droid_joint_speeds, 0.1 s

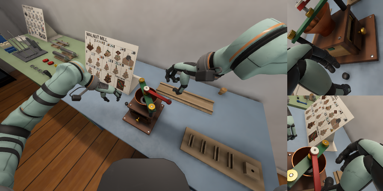R joints 106 82 -70 140 103 -68 97, 389 -92 268, -9 29 -95, 94 33 1, 19, tips 14 17 91, 14 62 91, 5 37 62. L joints 45 53 -23 116 116 -97 4, 442 158 111, -1 0 -100, -18 98 0, 35, tips 13 -16 104, 18 -63 105, 3 -64 105. Torso joints 203. Base. Head 0 43. Camera 166 0 515, 60 0 -80, 0 -100 0

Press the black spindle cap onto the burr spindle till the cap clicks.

[-0.04, 0.83, 0.34, 0.09, 1.08, 0.00, -1.85, 0.76, 0.000, 0.000, 0.000, 0.000, 0.000, 0.000, 0.000, 0.000, 0.000, -0.07, -0.49, -0.24, -0.25, -0.88, 0.32, 0.19, 0.56, 0.000, 0.000, 0.000, 0.000, 0.000, 0.000, 0.000, 0.000, 0.000, 0.000, 0.000, 0.000, 0.00, 0.00, 0.00]
